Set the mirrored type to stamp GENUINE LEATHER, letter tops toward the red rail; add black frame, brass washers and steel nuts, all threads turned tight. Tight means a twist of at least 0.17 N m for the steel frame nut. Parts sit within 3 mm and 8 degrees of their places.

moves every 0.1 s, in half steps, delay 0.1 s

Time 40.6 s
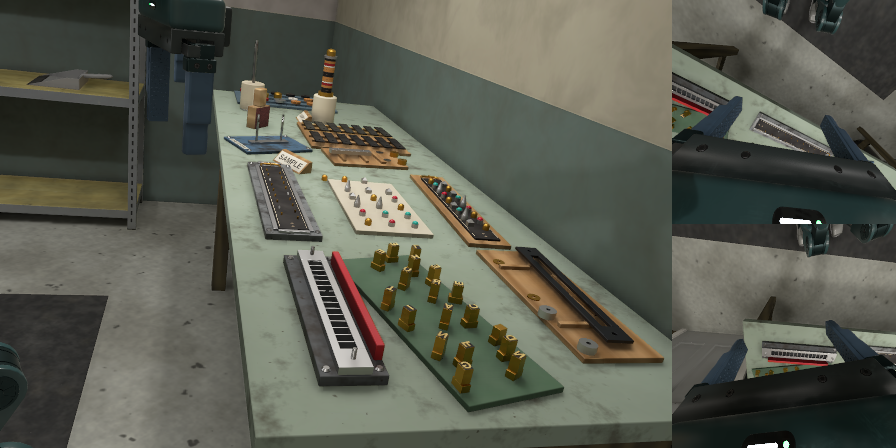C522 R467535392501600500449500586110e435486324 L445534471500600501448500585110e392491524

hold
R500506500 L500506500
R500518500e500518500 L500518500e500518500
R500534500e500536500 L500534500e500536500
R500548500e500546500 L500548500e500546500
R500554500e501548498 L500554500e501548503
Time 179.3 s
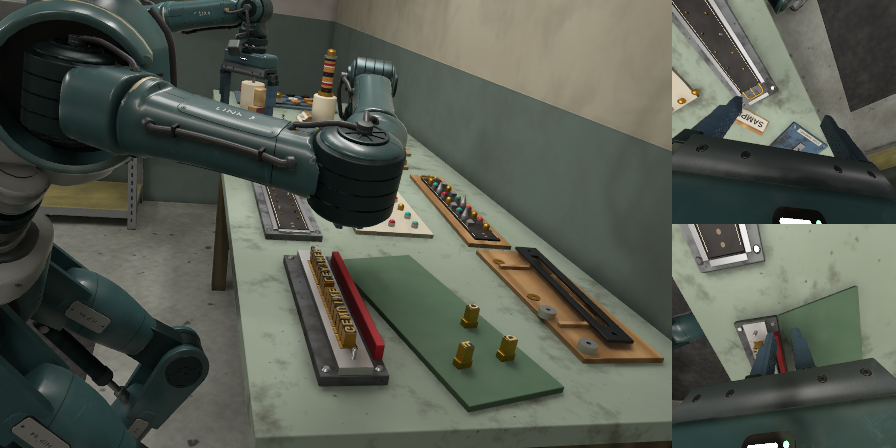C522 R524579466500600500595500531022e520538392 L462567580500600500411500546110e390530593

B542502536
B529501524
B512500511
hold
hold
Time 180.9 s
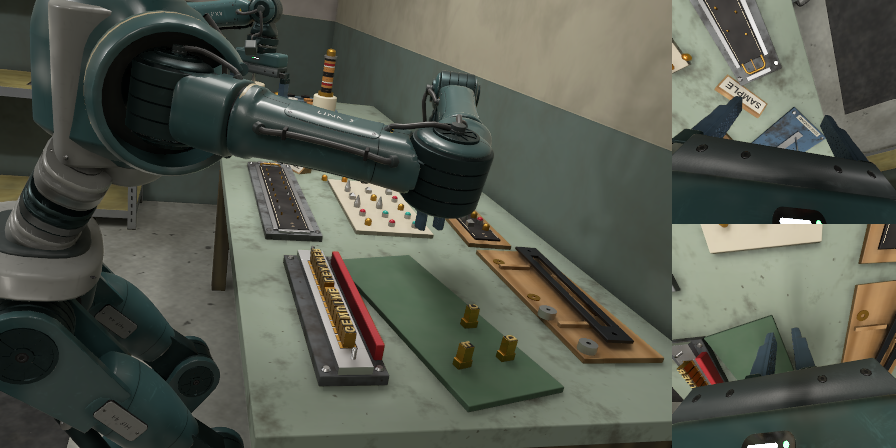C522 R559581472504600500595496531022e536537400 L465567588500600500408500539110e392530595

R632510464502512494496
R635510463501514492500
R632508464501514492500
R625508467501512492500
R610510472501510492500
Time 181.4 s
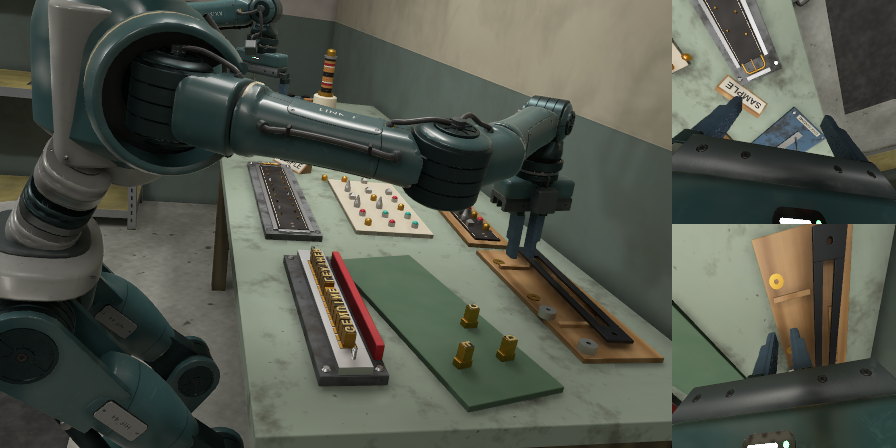C522 R594584462509600501598491519018e537536409 L465567588500600500408500539110e392530595

R583508479500508494500
R555508485
R526506493
R509504499
R501502503501500498500
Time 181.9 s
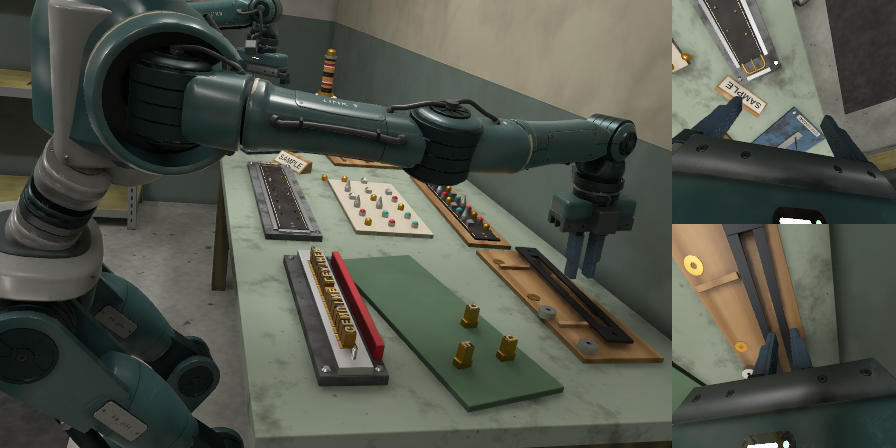C522 R610586458511599501598489514018e537535421 L465567588500600500408500539110e392530595

hold
hold
hold
R500500500
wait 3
R502504501
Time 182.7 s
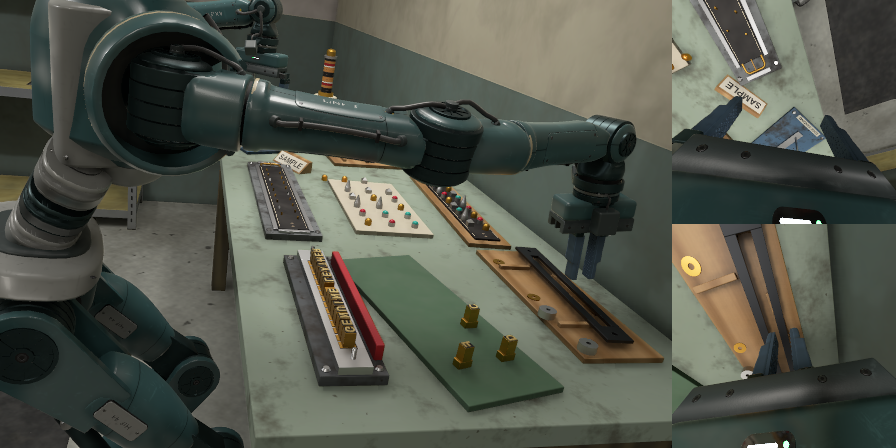C522 R610586458512599502598488514018e537535421 L465567588500600500408500539110e392530595

R502510501
R500518500
R500522500
R500524500
R499520502
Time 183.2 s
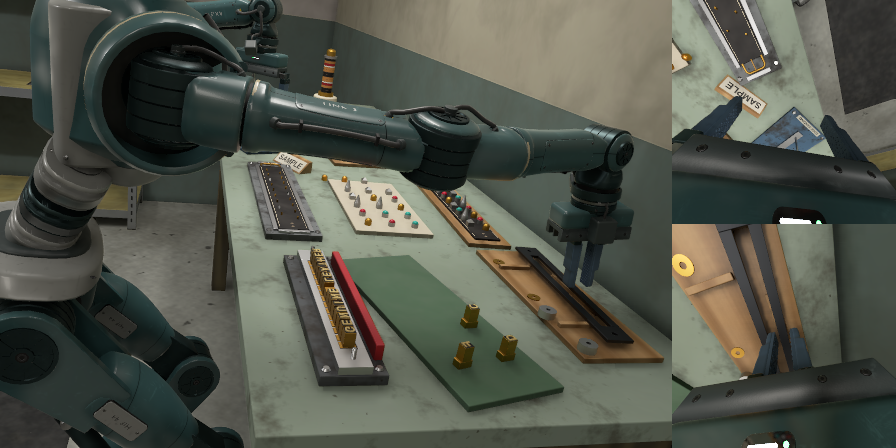C522 R610591458512599502598488514018e537537422 L465567588500600500408500539110e392530595

R500516500
R500510500
hold
hold
R500500500500500500482
hold
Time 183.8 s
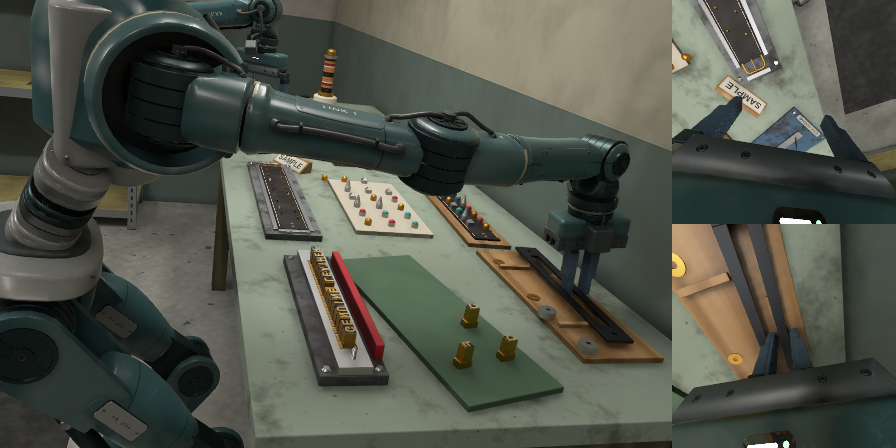C522 R610593458512599502598488514019e537538422 L465567588500600500408500539110e392530595

hold
R500500500500502500500
hold
hold
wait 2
R500500500500502500510
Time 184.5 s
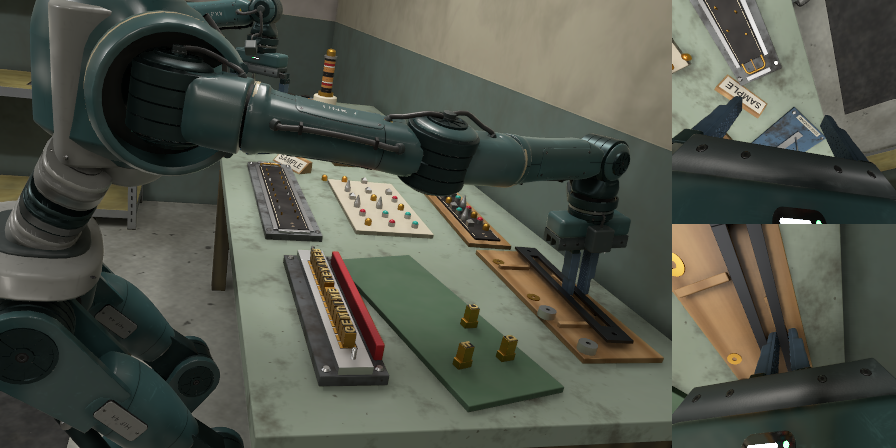C522 R610593458512599502598488515015e537538422 L465567588500600500408500539110e392530595

R500500500500502500503
R500498500
R500494500
R498486499
R496480500
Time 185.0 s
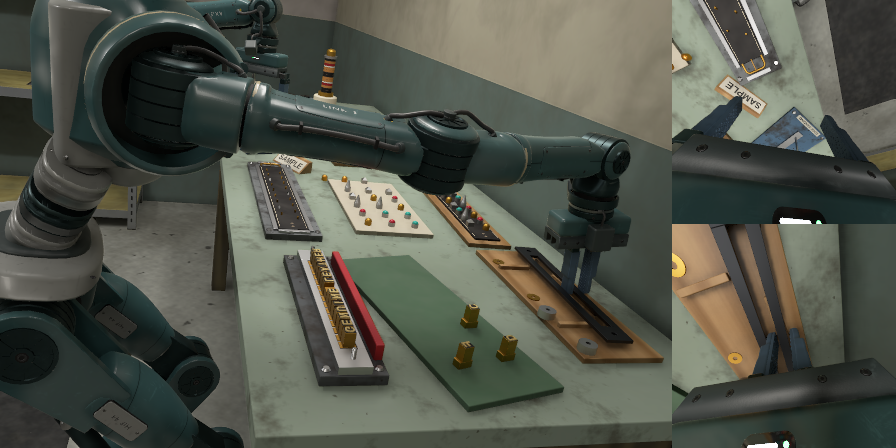C522 R610592458512599502598488514018e537538421 L465567588500600500408500539110e392530595

R490480498500500504500
R482484497498500510500
R476490495497502514500
R473498498499500514500
R477504498500500511500
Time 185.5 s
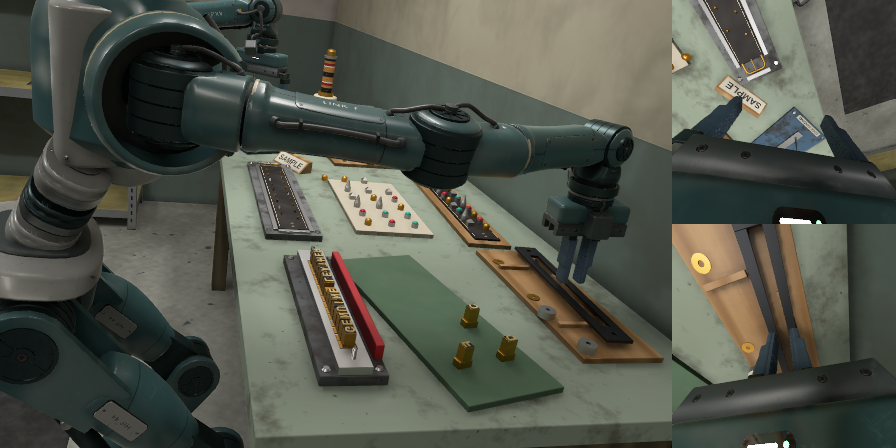C522 R605588458503600500599497514018e537536421 L465567588500600500408500539110e392530595

R486510497500500506500
R494512498499500504500
R498514499
R498514499
R500512500
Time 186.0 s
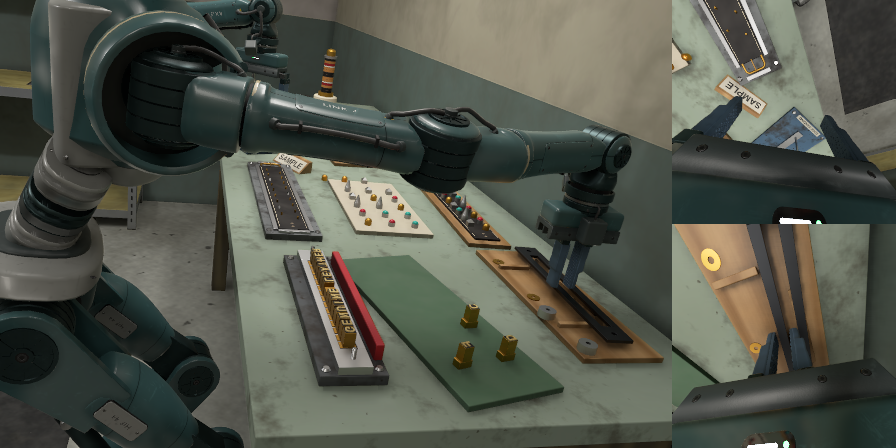C522 R603591457500600500599500514018e537537421 L465567588500600500408500539110e392530595

R500510500
R500510500
hold
R500502500
R500500500500500500482
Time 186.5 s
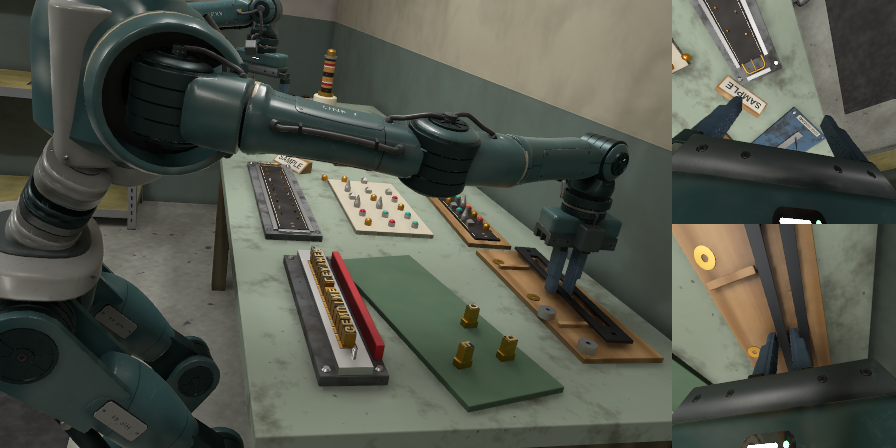C522 R603593457500600500599500514018e537538421 L465567588500600500408500539110e392530595

hold
R500500500
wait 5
R500492500
R500482500
R500464500
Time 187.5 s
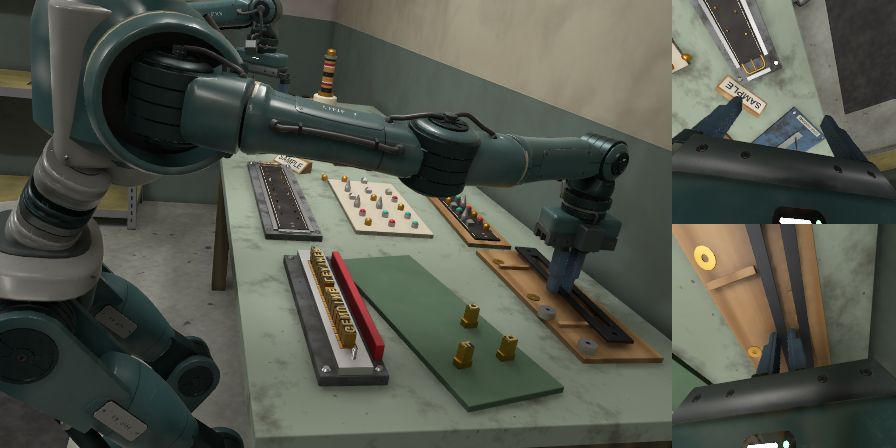C522 R603593457500600500599500514012e537538421 L465567588500600500408500539110e392530595

R497452501
R484448498
R466454493
R441470487500498500500
R420484484502496501500
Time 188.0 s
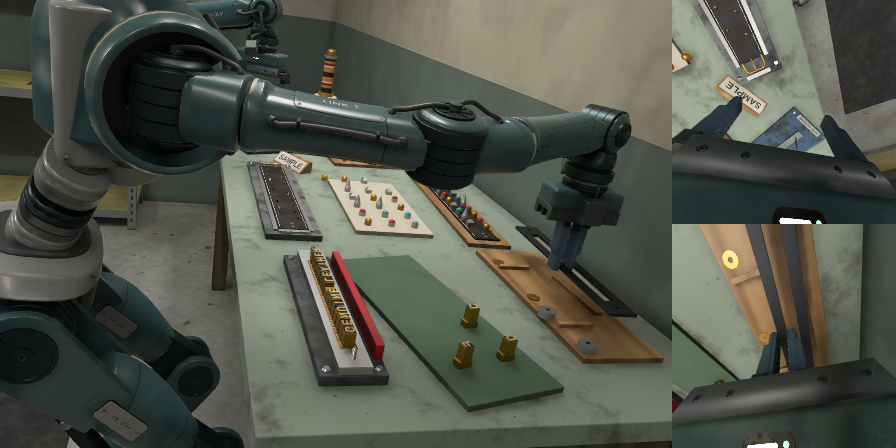C522 R598581456501600499599499514012e537534409 L465567588500600500408500539110e392530595

R408494483
R404498482501498503500
R400500480501496503500
R400498480
R402498481499496502500
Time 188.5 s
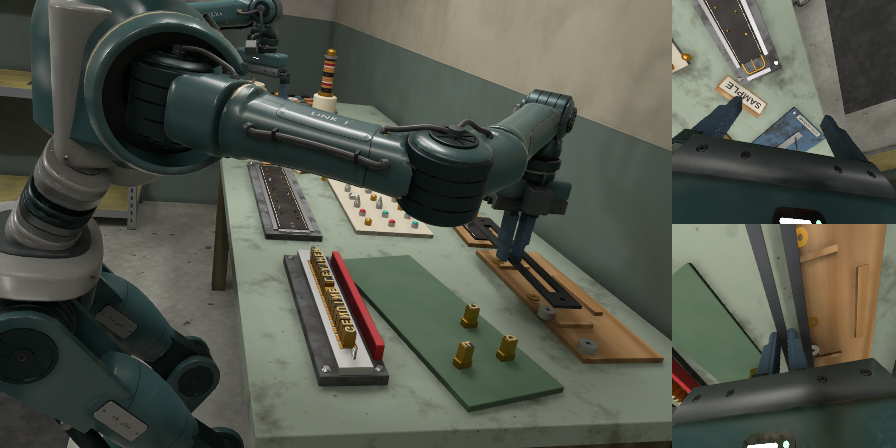C522 R573580451501600500598499517012e532537387 L465567588500600500408500539110e392530595

R400498480499496502500
R402500481
R407500480502496501500
R422510484
R440520489
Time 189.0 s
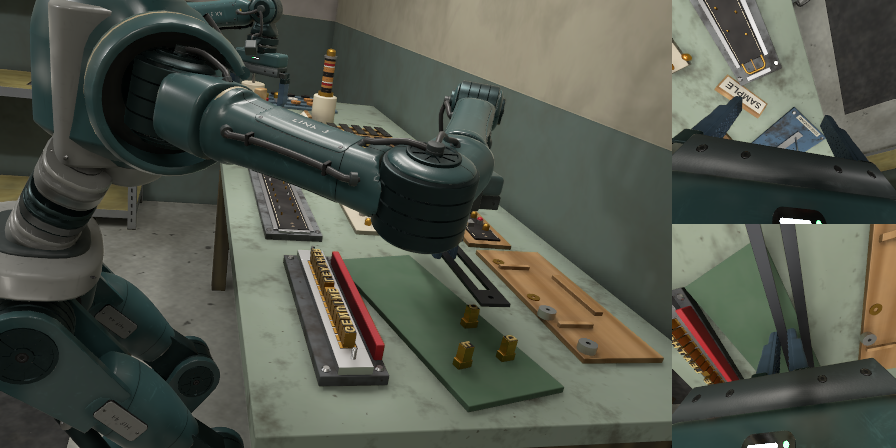C522 R548581445501600500598499521012e525538374 L465567588500600500408500539110e392530595

R464532494499498502500
R482542497
R494542498
R498536499
R500526500
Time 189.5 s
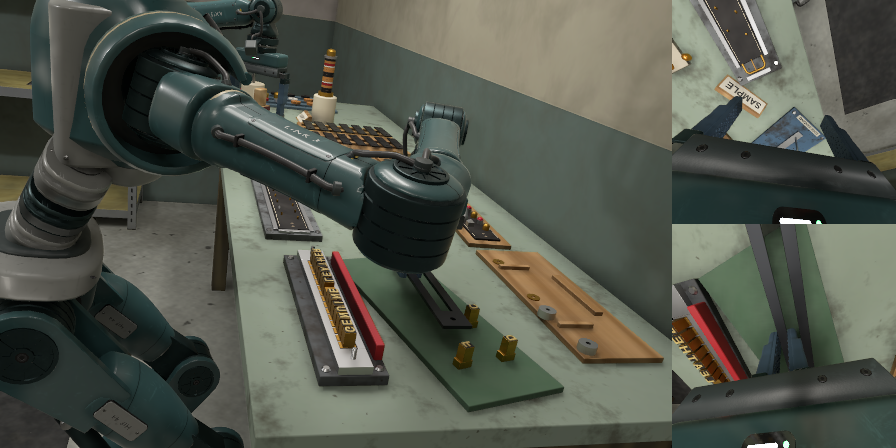C522 R541591444500600500598500521012e523542371 L465567588500600500408500539110e392530595

R499518502
R500508500
R500502500
hold
hold
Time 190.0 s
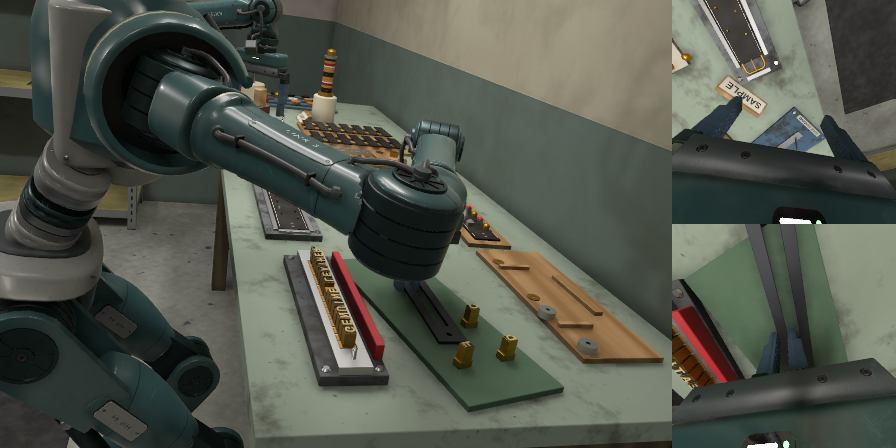C522 R541594444500600500598500521012e523543371 L465567588500600500408500539110e392530595

R500500500500500500510 L510502487500498500500
R500500500500500500505 L521506469500496500500
R500492500 L537510444500492500500
R500482500 L552512422500486500460
R501466498 L563514405500484500460
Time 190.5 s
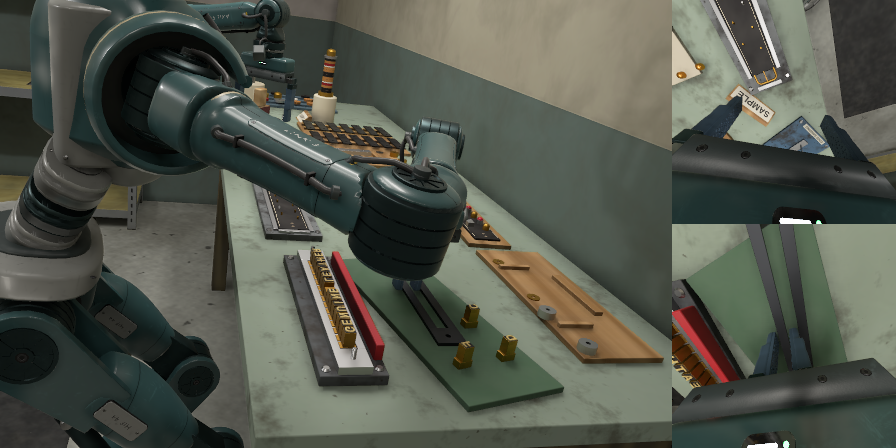C522 R541593444500600500598500521017e523542371 L472569577500600500406500533106e402530598

R503454493500500500540e501476498 L570518392500484500460
R510456474500500500540 L571518390500482500461
R518466449500500500538 L573516391500482500500e628496490
R528482419 L574516389500482500500e634492475
R534498397 L573516391501482498500
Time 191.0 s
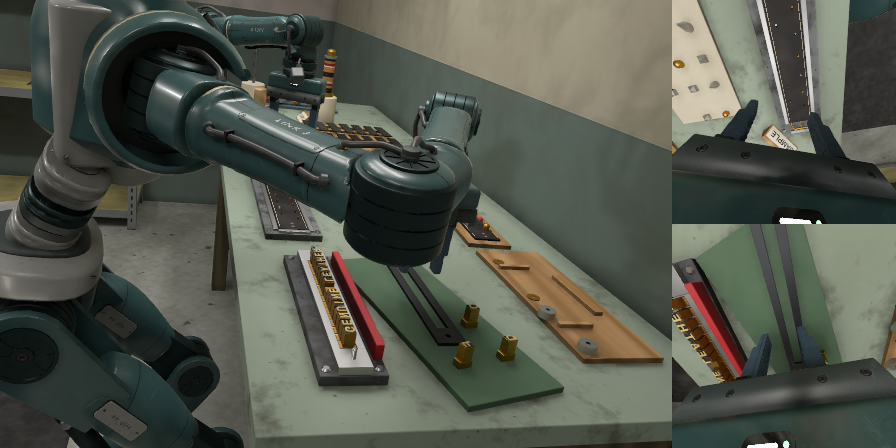C522 R545583434501600500598500521047e518537364 L492574548499600500402499517061e436529597

R534506393 L574518389499482497500
R532510403 L574518389498482499500
R523512430 L573518391498482499500
R513510456 L574518389500482500500
R506506479 L576518390501482498500
